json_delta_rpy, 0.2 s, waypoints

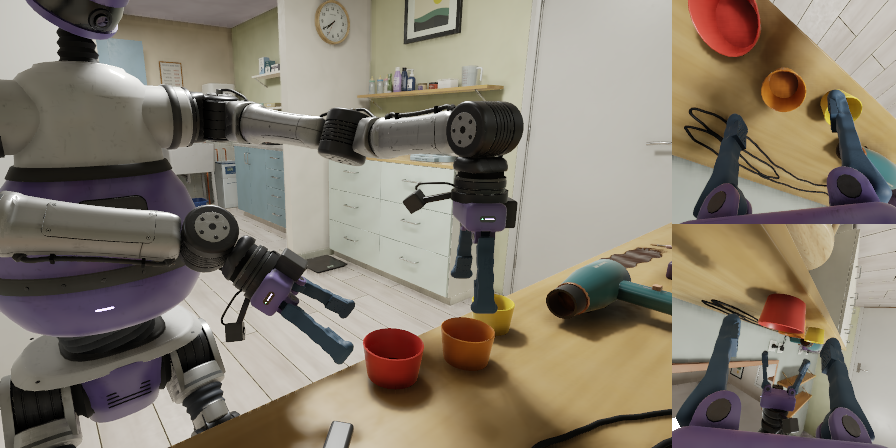R 587 182 68, 55 61 -57, -74 67 0, 100. L 673 341 112, 0 0 -100, -75 66 0, 100. Camera 964 -125 333, -76 60 -25, 62 78 -1

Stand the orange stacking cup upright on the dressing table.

{"right": {"position": {"x": -13.4, "y": -14.6, "z": 23.0}, "rotation": {"roll": 0.0, "pitch": 0.2, "yaw": 0.1}}, "left": {"position": {"x": 0.0, "y": 0.1, "z": 27.0}, "rotation": {"roll": 0.0, "pitch": 0.1, "yaw": 0.0}}}
